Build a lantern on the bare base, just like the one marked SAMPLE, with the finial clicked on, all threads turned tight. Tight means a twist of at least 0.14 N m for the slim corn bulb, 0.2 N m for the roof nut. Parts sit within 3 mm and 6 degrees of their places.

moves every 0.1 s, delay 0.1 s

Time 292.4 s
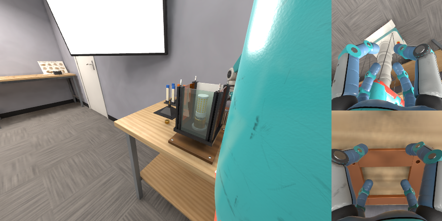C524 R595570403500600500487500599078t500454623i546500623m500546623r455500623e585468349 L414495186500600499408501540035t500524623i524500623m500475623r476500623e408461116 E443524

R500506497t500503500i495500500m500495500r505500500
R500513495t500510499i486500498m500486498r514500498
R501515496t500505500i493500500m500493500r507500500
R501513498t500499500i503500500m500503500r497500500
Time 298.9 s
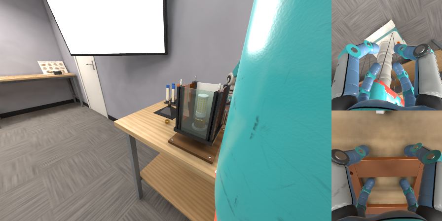C524 R595576401500600500488500599068t500459623i541500623m500540623r461500623e586473349 L414495186500600499408501540035t500524623i524500623m500475623r476500623e408461116 E443524

Rt500505500i495500500m500495500r505500500
Rt500505500i495500500m500495500
Rt500505500i495500500m500495500
Rt500505500i495500500m500495500r504500500
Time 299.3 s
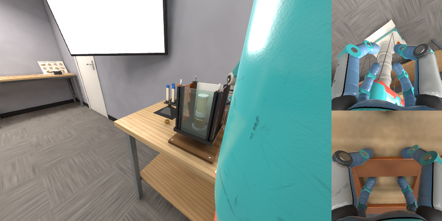C524 R595576401500600500487500599056t500465623i536500623m500535623r465500623e586473349 L414495186500600499408501540035t500524623i524500623m500475623r476500623e408461116 E443524

Rt500505500i495500500m500495500r504500500
Rt500505500i495500500m500495500r504500500
Rt500505500i501500500m500495500r504500500
Rt500505500m500495500r504500501
Rt500501500m500498500r499500501
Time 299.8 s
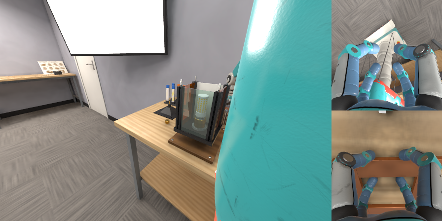C524 R595576401500600500488500599049t500468624i535500623m500531623r468500623e586473349 L414495186500600499408501540035t500524623i524500623m500475623r476500623e408461117 E443524

Rt500514495i479500494m500481493r518500494
Rt500527487i462500481m500465480r535500481
Rt500535479i454500469m500456468r545500468
Ri456500470m500458469r543500470
Rt500532481i457500471m500458470
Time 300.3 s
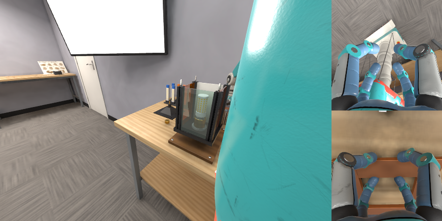C524 R595576401500600500488500599043t500471622i530500622m500528622r471500622e586473349 L414495186500600499408501540035t500524623i524500623m500475623r476500623e408461116 E443524

Rr542500471
R500500500
R500497500
R500493500
R500490500
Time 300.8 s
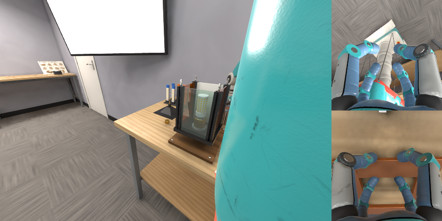C524 R595575401500600500487500599043t500472622i530500622m500528622r471500622e586472349 L414495186500600499408501540035t500524623i524500623m500475623r476500623e408461116 E443524

R500488500
R500485500
R500484500
R500488500
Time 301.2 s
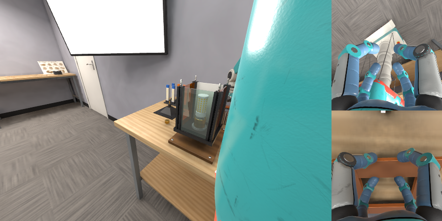C524 R595570401500600500488500599043t500472622i530500622m500528622r471500622e586467348 L414495186500600499408501540035t500524623i524500623m500475623r476500623e408461116 E443524

hold
hold
hold
R493485497
R485471495501500499500
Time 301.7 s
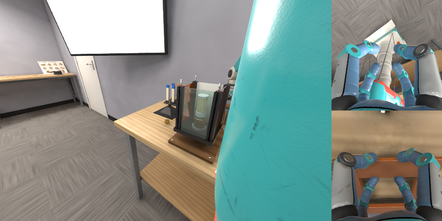C524 R593567400499600499487501599043t500472622i530500622m500528622r471500622e587464347 L414494186500600499408501540035t500524623i524500623m500475623r476500623e408461116 E443524

R477460494
R472457491
R467458489
R464461487
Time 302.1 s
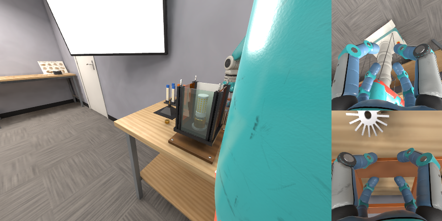C524 R583552398500600500488500599043t500472622i530500622m500528622r471500622e587449342 L414495186500600499408501540035t500524623i524500623m500475623r476500623e408461116 E443524

R462461487
R463461487t500531482m499458469r542500470
R463461486m499458469
R462462486m499458469
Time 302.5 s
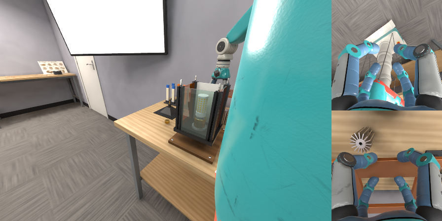C524 R564533392500600500488500599043t500472622i530500622m500528622r471500622e587438336 L414495186500600499408501540035t500524623i524500623m500475623r476500623e408461116 E443524

R463463485m499458469
R463462485m498458469
R463463483t500531483m498458470
R462465482m498458470
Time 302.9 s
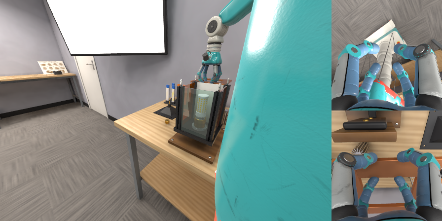C524 R549519386500600500488500599043t500472622i530500622m500528622r471500622e587432332 L414495186500600499408501540035t500524623i524500623m500475623r476500623e408461116 E443524

R460470480m498458470
R458476479m498458470e499507508
R456486476m498458470
R455494474m498458470
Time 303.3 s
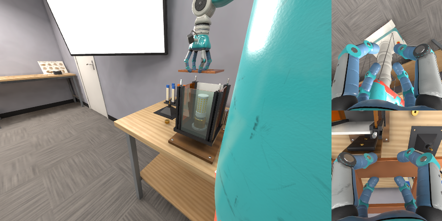C524 R531508377500600500488500599043t500472622i530500622m500528622r471500622e586435335 L414495186500600499408501540035t500524623i524500623m500475623r476500623e408461116 E443524

R454498471m498458470
R455498470m498458470
R457497469m498458470
R457497469501500500500m498458470
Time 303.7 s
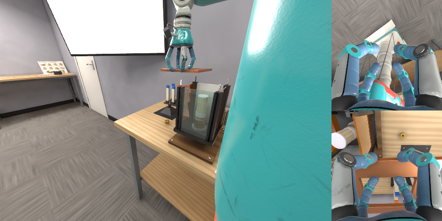C524 R510507364500600500487500599043t500472622i530500622m500528622r471500622e579456349 L414495186500600499408501540035t500524623i524500623m500475623r476500623e408461116 E443524

R456497468m498458469
R457497466m498458469e452526518
R459497464m498458469e453507511 Le502496499
R461497463m498458469e453500507 Le499504501
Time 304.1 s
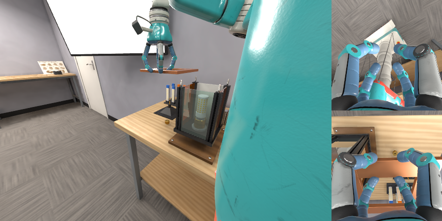C524 R491508350500600500487500599043t500472622i530500622m500528622r471500622e558471358 L414496186500600499408501540035t500524623i524500623m500475623r476500623e409461116 E443524

R461497462m498458470e452499504
R461496462500500501500m498458470e452495500
R462497461m498458469e451495497
R464497460m497458469e450493493
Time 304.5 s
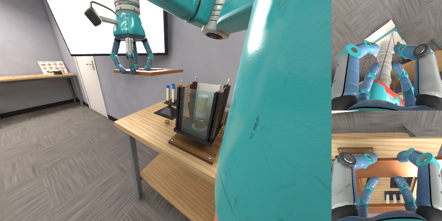C524 R473506333500600501487499599043t500472622i530500622m500528622r471500622e536468359 L414495186500600499408501540035t500524623i524500623m500475623r476500623e408461116 E443524

R464497458m497458469e451491490
R466497457m497458469e451493486
R467496456m497458469
R468497456m497458469
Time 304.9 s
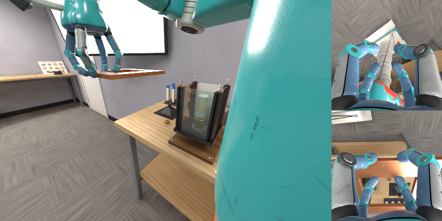C524 R457505315500600501487499599043t500472622i530500622m500528622r471500622e514465353 L414495186500600499408501540035t500524623i524500623m500475623r476500623e408461116 E443524

R469497456m497458469
R470497455m497458469e459489473
R471496453m497458469e461484469
R472496452500500500500m497458469e462491466
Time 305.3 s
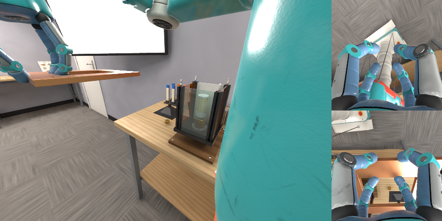C524 R443505295500600501487499599043t500472622i530500622m500528622r471500622e495462341 L414495186500600499408501540035t500524623i524500623m500475623r476500623e408462116 E443524

R474497452m497458469e464496463
R475496452m497458469
R476497452m497458469
R477496454m497458469
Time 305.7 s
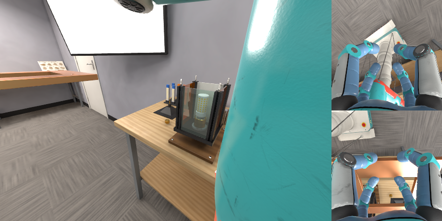C524 R431504274500600500487500599043t500472622i530500622m500528622r471500622e479459323 L414494186500600499408501540035t500524623i524500623m500475623r476500623e408461116 E443524

R481497461m497458469
R486497470m497458469
R493498484m497458469
Rm497458469
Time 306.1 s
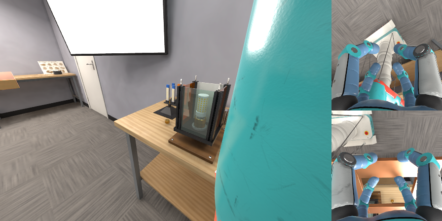C524 R423504259500600501487499599043t500472622i530500622m500528622r471500622e473459310 L414494186500600499408501540035t500524623i524500623m500475623r476500623e408461117 E443524

Rm497458469
Rm497458469r542500469
R500498499500500500500m497458469
Rm497458469 B501500494
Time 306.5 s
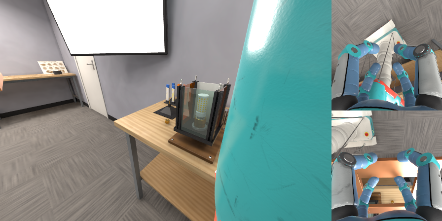C524 R423504259500600500487500599043t500472622i530500622m500528622r471500622e473459310 L414494186501600499408501540035t500524623i524500623m500475623r476500623e408461116 E443524

R501498500m497458469 B503500485
Rm497458469 B505500472
Rt500530484m497458469 L501499501 B507499461
R501498501m497458469 B509498453
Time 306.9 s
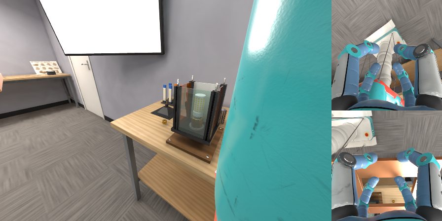C524 R423504259500600500487500599043t500472622i530500622m500528622r471500622e474459312 L414494186500600500408501540035t500524623i524500623m500475623r476500623e406461119 E443524

Ri458501472m497458469 B511496446
Rm497458469 B512495440
Rm497458469 B513493438
Rm497458469 L500498501 B514491439
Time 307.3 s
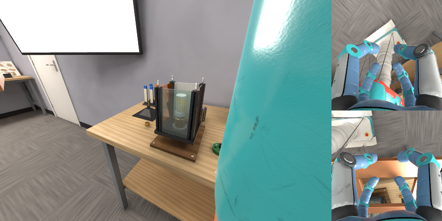C524 R423503259500600500487500599043t500471622i530500622m500528622r471500622e473459311 L414494186500600499408501540035t500524623i524500623m500475623r476500623e408461117 E443524

Rm497458469 B515488440
Rm497458469 B515486440
Rm497458469 L501499500 B515484443
R501498500m497458469 B516481447
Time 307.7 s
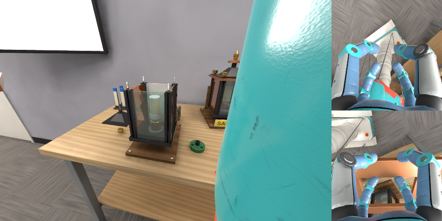C524 R423504259500600500487500599043t500471622i530500622m500528622r471500622e475459312 L414494186501600499408501540035t500524623i524500623m500475623r476500623e404462120 E443524

Rm496458469 B516479452
Rm496458469 B516477457
Rm496458469 B515475463
Rm496458469 B513474473
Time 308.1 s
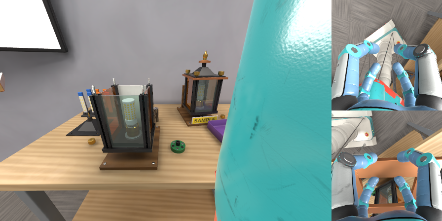C524 R423504259500600500487500599043t500471622i530500622m500528622r471500622e474459312 L414494186501600499408501540035t500524623i524500623m500475623r476500623e405462120 E443524

R501498499m496458469 L501499499 B511472483
Rm496458469 B509470493
R501498499m496458469 B506469504
Rm496458469 L502498498 B503469510
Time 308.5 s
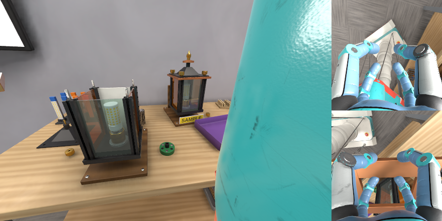C524 R423504259500600500487500599043t500471622i530500622m500528622r471500622e473459311 L414494186501600499408501540035t500524623i524500623m500475623r476500623e408461116 E443524

Ri458501472m496458469 L503498497
Ri458501472m496458469
Ri458501472m496458469
Rm496458469
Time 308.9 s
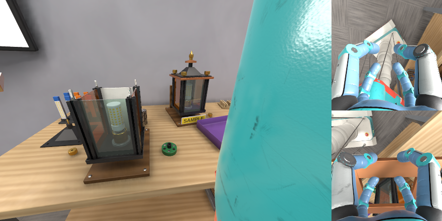C524 R423504259500600500487500599043t500471622i530500622m500528622r471500622e473459311 L414494186500600499408501540035t500524623i524500623m500475623r476500623e408461117 E443524

R501498499m496458469
Rm496458469
Rm496458469
Ri458501473m496458469
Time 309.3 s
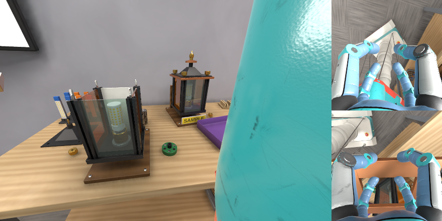C524 R423504259500600500487500599043t500471622i530500622m500528622r471500622e473459311 L414494186500600499408501540035t500524623i524500623m500475623r476500623e408461117 E443524

Ri458501473m496458469
Ri458501473m496458469 B500500499
Ri458501473m496458469 B501500495
Ri458501473m496458469 B503500485
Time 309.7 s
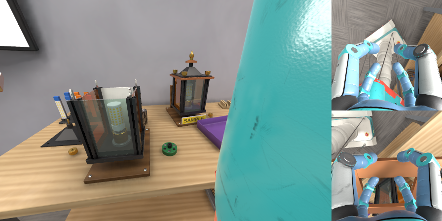C524 R423504259500600500487500599043t500471622i530500622m500528622r471500622e473459311 L414494186501600499408501540035t500524623i524500623m500475623r476500623e407461117 E443524

Ri458501473m496458469 B504500473
Ri458501473m496458469 B505499463
R501498501i458501473m496458469 L500499501 B506498454
Rt499530485i458501473m496458469 B508496447
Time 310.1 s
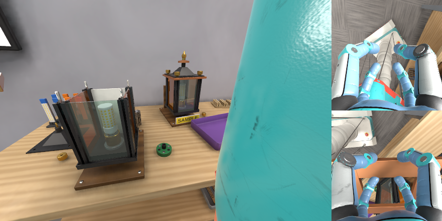C524 R423504259499600500487500599043t500471622i530500622m500528622r471500622e474459312 L414494186500600499408501540035t500524623i524500623m500475623r476500623e405462120 E443524

Ri458501473m496458469 B509495441
Ri458501473m496458469r543501468 B509493438
Rm496457468r543501467 B509491438
Rm496457468 B510488435
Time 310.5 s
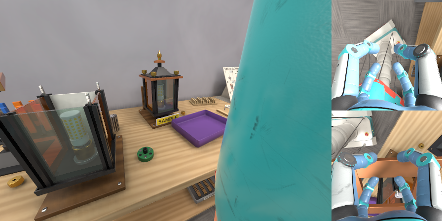C524 R423504259500600500487500599043t500471622i530500622m500528622r471500622e473459311 L414494186500600499408501540035t500524623i524500623m500475623r476500623e407462117 E443524

Rm496457468 B511485435
R500499502i459501473m496458469r543501468 B510483440
Ri459501473m496458469 B509481445
Ri459501473m496457468 B509478451
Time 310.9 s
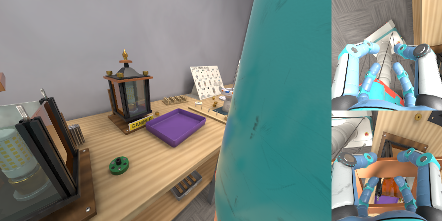C524 R423504259500600500487500599043t500471622i530500622m500528622r471500622e475459313 L414494186501600499408501540035t500524623i524500623m500475623r476500623e404462120 E443524

Ri459501473m496457468 B508475457
Ri459501473m496457468 L501499501 B506473462
Ri459501473m496457468 B505471469
Ri459501473m496457468 B503468479
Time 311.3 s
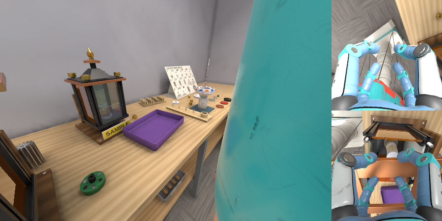C524 R423504259500600500487500599043t500471622i530500622m500528622r471500622e473459311 L414494187501600499408501540035t500524623i524500623m500475623r476500623e407462118 E443524

Ri459501473m496458468r543501467 B501467489
Ri459501473m496457468 L502498497 B500466494
R502497498i459501473m496457468 B498465501
Ri459501473m496457468
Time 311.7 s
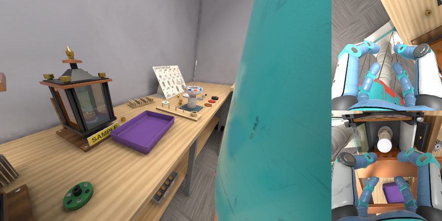C524 R423504259500600500487500599043t500471622i530500622m500528622r471500622e473459311 L415494186501600499408501540035t500524623i524500623m500475623r476500623e409461116 E443524

Rt499530485m495457468r543501468
Rm495457468
Rm495457468r543501467
Rm495457468
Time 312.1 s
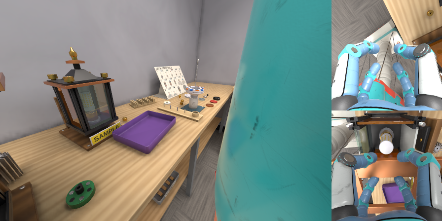C524 R423503259500600500487500599043t500471622i530500622m500528622r471500622e473459311 L414494186500600499408501540035t500524623i524500623m500475623r476500623e407461117 E443524

R501498499m495457468
Rm495457468
Rm495457468
Rt499530485i459501474m495457468
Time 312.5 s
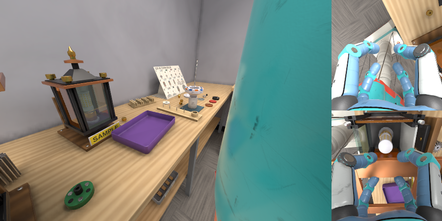C524 R423504259500600500487500599043t500471622i530500622m500528622r471500622e473459311 L415494186500600499408501540035t500524623i524500623m500475623r476500623e408461117 E443524

Rt499530485i459501474m495457468
Rt499530485i459501474m495457468 B500500500 E507500
Rt499530485i459501474m495457468 E527500
Rt499530485i459501474m495457468 E557500
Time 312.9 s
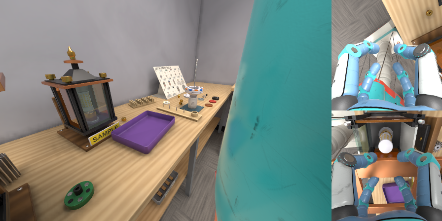C524 R424504262500600500491500600043t500471622i530500622m500528622r471500622e476459312 L413494189501600499410501543035t500524623i524500623m500475623r476500623e404461120 E445524

Rt499530485i459501474m495457468 E590500
Rt499530485i459501474m495457468 E618500
Rt499530485i459501474m495457468 E636500
Rt499530485i459501474m495457468 E644500
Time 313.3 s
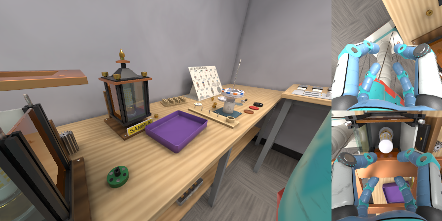C524 R442503287500600500529500596043t500471622i530500622m500528622r471500622e509459315 L405494224500600499432501574035t500524623i524500623m500475623r476500623e371461164 E467524

Rt499530485i459501474m495457468 E640500
Rt499530485i459501474m495457468 E625500
Rt499530485i459501474m495457468 E598500
Rt499530485i459501474m495457468 E564500
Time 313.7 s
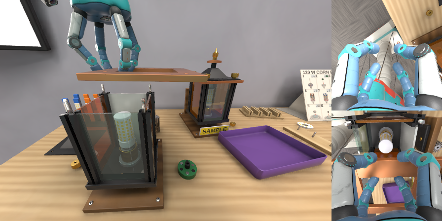C524 R490504310500600500581500559043t500471622i530500622m500528622r471500622e560459292 L422494282500600499491501600035t500524623i524500623m500475623r476500623e359461254 E504524

Rt499530485i459501474m495457468
Rt499530485i459501474m495457468
Rt499530485i459501474m495457468
Rt499530485m495457468
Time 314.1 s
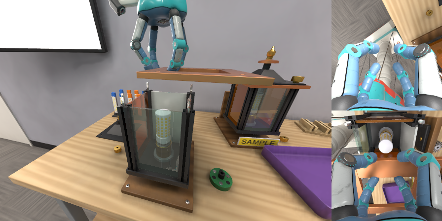C524 R499504311500600500587500550043t500471622i530500622m500528622r471500622e567459285 L429494290500600499502501600035t500524623i524500623m500475623r476500623e362461270 E510524

Rt499530485m495457468
Rt499530485m495457468
Rt499530485i460501474m495457468
R499498496500493499500t499530485i460501474m495457468
